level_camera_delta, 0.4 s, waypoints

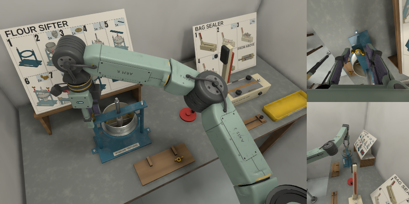R -179 543 394, 2 100 0, -5 1 100, 44. Base. Camera 756, 3 76 65, 100 -4 0

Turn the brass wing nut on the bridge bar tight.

R500500500498398501460 B500500500
